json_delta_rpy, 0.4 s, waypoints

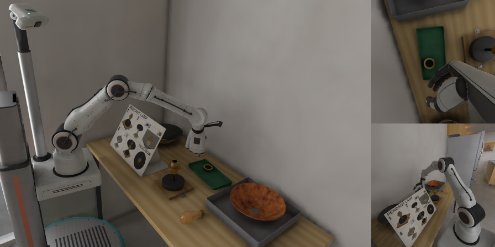R 769 -132 136, 57 65 -50, -33 -37 -87, 26, tips 21 43 177, 34 90 178, 9 90 178, -14 57 94, -31 55 84. Camera -58 -1252 905, 48 77 -42, 86 -50 8

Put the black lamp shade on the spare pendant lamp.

{"arm": {"position": {"x": -23.1, "y": 112.4, "z": -11.6}, "rotation": {"roll": 2.6, "pitch": -2.0, "yaw": 25.0}, "thumb": {"thumb_x": 0.2, "thumb_y": 0.8, "thumb_z": 0.2}, "index": {"index_x": -0.1, "index_y": 0.5, "index_z": 0.3}, "middle": {"middle_x": -0.8, "middle_y": 0.8, "middle_z": -0.7}, "ring": {"ring_x": 0.0, "ring_y": 0.1, "ring_z": -0.3}, "little": {"little_x": 0.2, "little_y": -0.1, "little_z": -0.1}}}
